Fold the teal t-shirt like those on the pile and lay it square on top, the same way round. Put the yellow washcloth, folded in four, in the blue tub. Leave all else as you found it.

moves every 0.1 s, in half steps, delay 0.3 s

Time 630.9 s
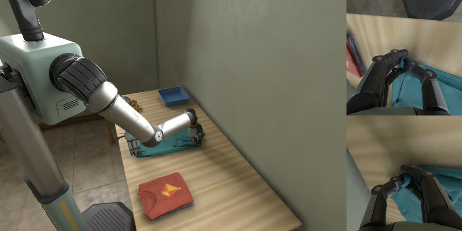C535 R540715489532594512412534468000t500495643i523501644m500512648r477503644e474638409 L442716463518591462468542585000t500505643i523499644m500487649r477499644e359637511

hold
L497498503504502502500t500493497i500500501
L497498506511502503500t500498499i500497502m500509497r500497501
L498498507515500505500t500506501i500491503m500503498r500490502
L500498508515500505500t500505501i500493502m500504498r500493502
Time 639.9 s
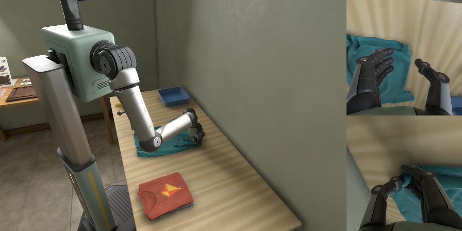C535 R540715489532594512412534468000t500495643i523501644m500512648r477503644e473646410 L435702514503600502465500594047t500533645i523468647m500469647r477469647e397610573

hold
hold
hold
R506498500495500513500
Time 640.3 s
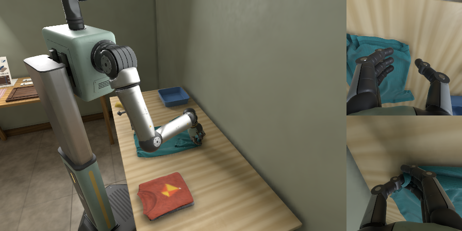C535 R540715489532594512412534468000t500495643i523501644m500512648r477503644e473646410 L435702514503600501466500594047t500533645i523468647m500469647r477469647e398610574

R514500501491500525500
R514500503489500529500
R511500503487502531500
R510500502487502531500
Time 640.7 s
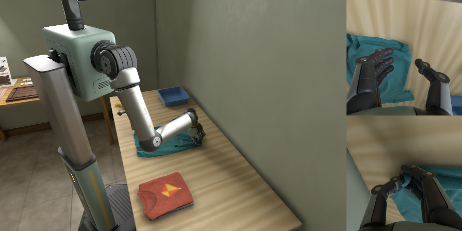C535 R541715489526596510410528467000t500495643i523501644m500512648r477503644e472648420 L435702514503600502466500594047t500533645i523468647m500469647r477469647e398610574

R508498500487500531500
R507496499487500531500
R506496503489500529500
R503496503494500517500
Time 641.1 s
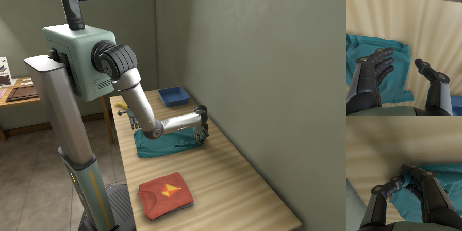C535 R544716490504600501406504466000t500495642i523501644m500512648r477503644e477647441 L435702515503600501466500594047t500533645i523468647m500469647r477469647e398610574

R500496500497500506500
hold
hold
hold
